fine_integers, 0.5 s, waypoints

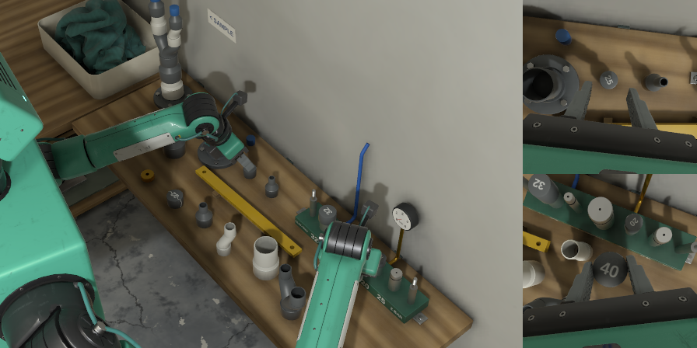R 660 -49 863, 32 31 -89, 68 -73 -1, 46. L 617 360 829, 45 4 -89, 11 -99 1, 49. Base. Camera 49 -854 2190, 31 61 -73, 89 -46 -1
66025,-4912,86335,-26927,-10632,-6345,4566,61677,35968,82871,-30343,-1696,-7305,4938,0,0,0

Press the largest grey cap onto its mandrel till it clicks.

68448,590,87523,-27218,-10003,-6413,3575,61716,36059,82801,-30348,-1697,-7297,4938,-1,-15,-2
